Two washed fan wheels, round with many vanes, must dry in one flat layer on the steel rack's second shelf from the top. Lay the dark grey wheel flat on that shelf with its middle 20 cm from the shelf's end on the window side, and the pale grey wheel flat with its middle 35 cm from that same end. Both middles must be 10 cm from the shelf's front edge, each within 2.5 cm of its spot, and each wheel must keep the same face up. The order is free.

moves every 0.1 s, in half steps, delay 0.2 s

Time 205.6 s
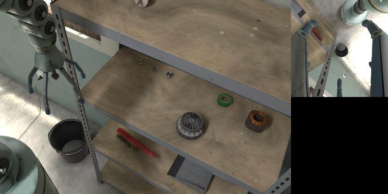C553 R428697404500600500414500551182t500400692i595469692m559581692r441581692l405469692e414578374

hold
Rt500498499i502499499m501502499r499502499l498499499
Rt500490494i510497495m506508495r494508495l490497495
Rt500479487i519494489m512516489r488516489l481494489
Rt500476483i522493485m514519485r486519485l478493485
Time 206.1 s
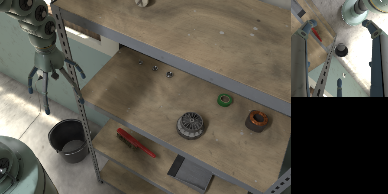C553 R428697404500600500414500551182t500398691i596469691m560582691r440582691l404469691e414578374

Rt500484487i517494488m511515488r489515488l483494488
hold
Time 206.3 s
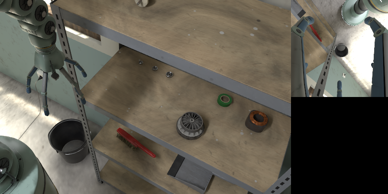C553 R428697404500600500414500551182t500383681i609465684m567593684r433593684l391465684e414578374

hold
Rt500500499
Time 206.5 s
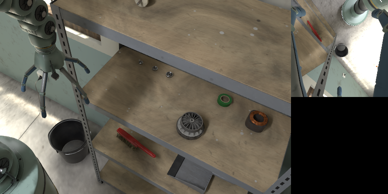C553 R428697404500600500414500551182t500373673i620461676m575603676r425603676l380461676e414578374

Rt500503503i499500500m500499500r500499500l501500500
R508502488502504500500t500505503i497501501m498497501r502497501l503501501
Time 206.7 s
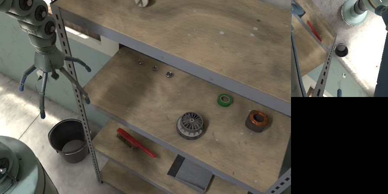C553 R428697404500600500414500551182t500372671i622460675m576604675r424604675l378460675e414578374

R523506469504508497500t500510505i489504506m493490506r507490506l511504506
R547510455507516497500t500503503i496501502m497496502r503496502l504501502
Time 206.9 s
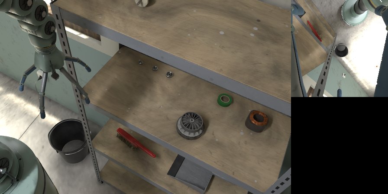C553 R429697404500600500414500552182t500375674i620461675m575603675r425603675l380461675e414578373

R568516449513524495500t500505503i493502504m496494504r504494504l507502504
R582520450515530493500t500514507i481506507m489484507r511484507l519506507
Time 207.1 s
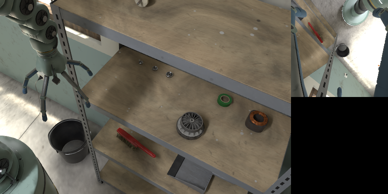C553 R432698400501600502416500554182t500380676i615463678m571598678r429598678l385463678e415578371

R592518458515532491500t500501502i499500501m499499501r501499501l501500501
R596516470515532491500t500497500i503499499m502503499r498503499l497499499
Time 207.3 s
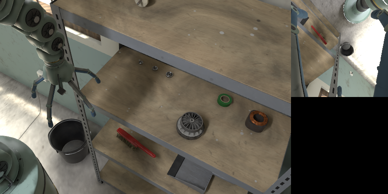C553 R440700395503600508422497563182t500382678i612464680m569595679r431595679l388464679e420578366

R598514480517534491500t500495498i503499499m502503499r498503499l497499499
R597514484517534491500t500510504i483505507m490486507r510486507l517505507
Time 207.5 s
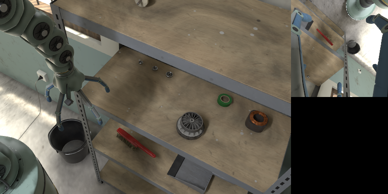C553 R452702391507599514432495573182t500383680i610464681m568593681r432593681l390464681e430579359

R595514488516534489500t500500501i501500500m500501500r500501500l499500500
R595514495516534489500t500506504i494502503m496494503r504494503l506502503
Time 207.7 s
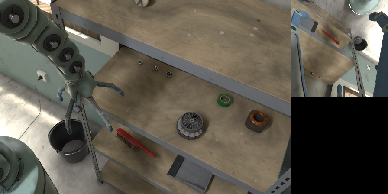C553 R463704389512598519442492581182t500386681i604466683m565589683r435589683l396466683e436581356

R595512499516534489500t500497500i508497498m505506498r495506498l492497498
R593514499517534491500t500502503i501500501m501501501r499501501l499500501
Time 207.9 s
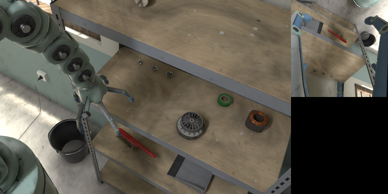C553 R474705389518596523452488587182t500387682i604466684m564589684r435589684l396466684e442583354

R594514501517534491500t500502503i502499501l498499501
R592512503519534490500t500506504i496501503m498497503r502497503l504501503
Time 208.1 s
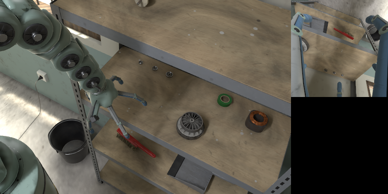C553 R484707389523594526463484591182t500387684i606465684m566590684r434590684l393465684e448586352

R591512507518534488500t500506503i496501503m497496503r503496503l504501503
R587514508516534489500t500505502i495502503m497496503r503496503l505502503
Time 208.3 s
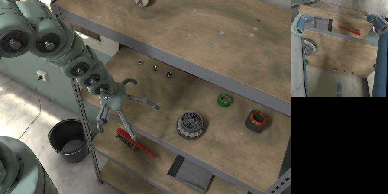C553 R491707389527592528471481594182t500390686i606466685m565590685r435590685l394466685e451587351

R587514510517534491500t500502502i495502503m497496503r503496503l505502503
R583516509517534491500t500501501i495502503l505502503
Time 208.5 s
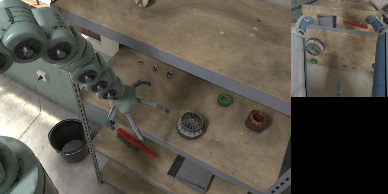C553 R504709390536589530485474595182t500395688i602467688m563587687r437587687l398467687e458592351

R583514511519536490500t500502501i496501502m498497502r502497502l504501502
R582516513519534490500t500503502i496501502m497496503r503496503l504501502
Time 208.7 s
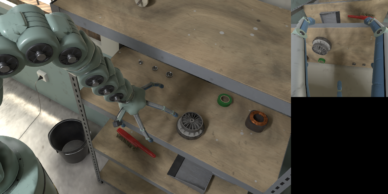C553 R513711390541586530496469595182t500395689i599468689m561585689r439585689l401468689e463596351

R580520514517534491500t500503502i496501501l504501501e541546511
R580520514517534491500t500503501m498497501r502497501l503501501e539548515
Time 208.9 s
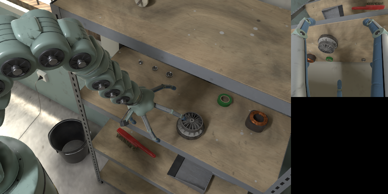C553 R522712392547583530507462592182t500397690i596469691m560583690r440583690l404469691e467600352

R580522514517534491500t500503500i493502502m496495502r504495502l507502502e537550522
R576518514516532489500t500510503i483506505m490486505r510486505l518506505e531548525
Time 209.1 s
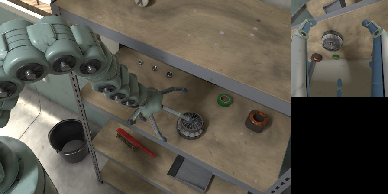C553 R531714393553580529517457589182t500399691i594470691m558580692r442580692l406470691e472604354

R568520514517530491500t500500501i501500500m500500499r500500499l499500500
R555512512513526492500t500499500
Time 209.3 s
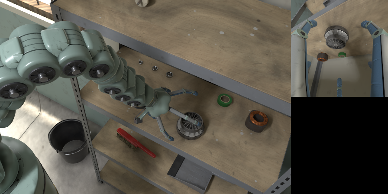C553 R540716394559577526526451583175t500403692i587472693m554575694r446575694l414472694e475609356

R540510509509518494500
R522506508506510497500m502503499r498503499
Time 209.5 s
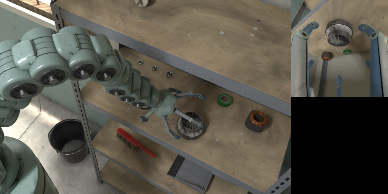C553 R546717394563574524533446578179t500402692i590471693m556577692r444577692l410471693e477613359

R509500504504504497500
hold
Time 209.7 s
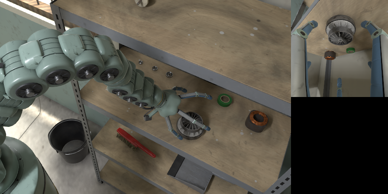C553 R549718395565573523536445575182t500402692i593470692m557579691r443579691l407470692e478615360

hold
R500500502
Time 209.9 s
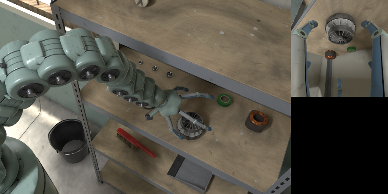C553 R549718395565572523536444575182t500402692i593470692m558580691r442580691l407470692e478615360

hold
R505500503500500498500
R518502509503500493500
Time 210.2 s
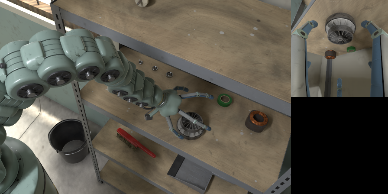C553 R549718395565572523535444575182t500402692i593470692m558580691r442580691l407470692e478615360

R534504516504500489500t500502499i498501499m499498500r501498500l502501499
R546510520505500483500t500504501i494502502m496494502r504494502l505502502
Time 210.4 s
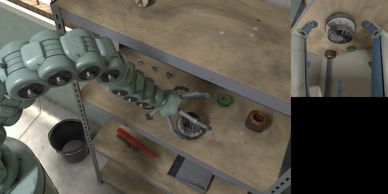C553 R551718396567571524534443574182t500402692i593470692m558580691r442580691l407470692e479617360

R551514521505500483500t500504501m496494502r504494502l505502502
R542518519504500487500t500499500i499500500m500499500r500499500l501500500
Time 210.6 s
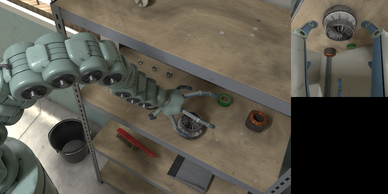C553 R556719398571566525531440573178t500404692i590471692m556577692r444577692l409471692e481621361

R531516513t500502500i496501500m498498500r502498500l504501500
R511516506t500500499i502499498m501501499r499501499l498499498
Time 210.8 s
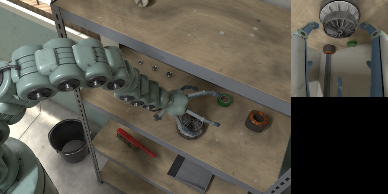C553 R562720401574562526528437572173t500406692i588472693m554574693r446574693l412471693e482626362

Rt500504499i498501499m499498499r501498499l502500499
R498502500t500504499i498501499m499498499r501498499l502501499
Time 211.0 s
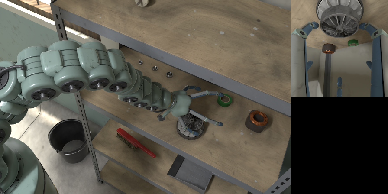C553 R563722401574562526528437573171t500407692i586472693m554574692r446574692l413472693e483628363

R496502499t500505500i496501500r502497500l504501500
R496504499t500504500i497501500m498497500r502497500l504501500
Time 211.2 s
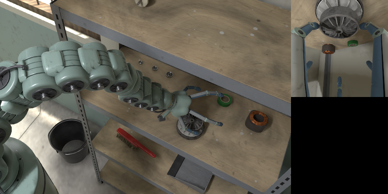C553 R563722401574562526527437572168t500409691i585472692m553573692r447573692l414472692e483629363

Rt500502501i496501501m497496501r503496501l504501501
Rt500502501i495502501m496495501r503495501l505502501
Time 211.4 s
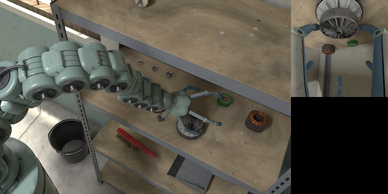C553 R562722401574562526527437572163t500412691i583473692m552571692r448571692l416473692e483629363

Rt500502500i497501500m498497500r502497500l503501500
Rt500508499i493502499m496494499r504494499l507502499
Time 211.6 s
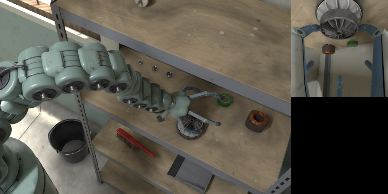C553 R562723401574562526527437572158t500413692i580474692m550568692r450568692l419474692e483629363

Rt500510499i491503499m495493499r505493499l508503499
Rt500499500i500500499m500501500r499501500l499500500
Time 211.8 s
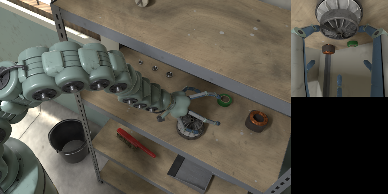C553 R562723401574562526527437572151t500416692i578475692m548565692r452565692l423475692e483629363

R500500500t500500501i496501501m500499501r500500501l500500501
hold
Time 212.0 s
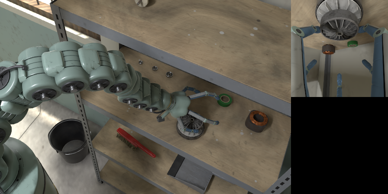C553 R562723401574562526527437572145t500417691i577475691m545562692r455563692l426476692e483629363

R500498500t500507500i493503501m496495500r504495500l506502500
R500484500t500507501
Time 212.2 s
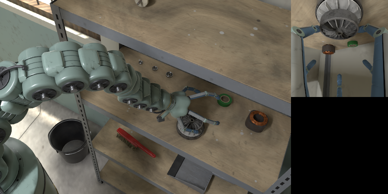C553 R562723401574562526527437572148t500416692i577475691m546563692r454563692l425476693e483629363

R500470500r502497500
R500464500t500505501i493502501
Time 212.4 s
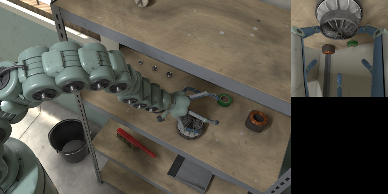C553 R562721401574562526527437572141t500418691i576475691m543560692r456560692l429477692e483628363

R498470500
R498484498
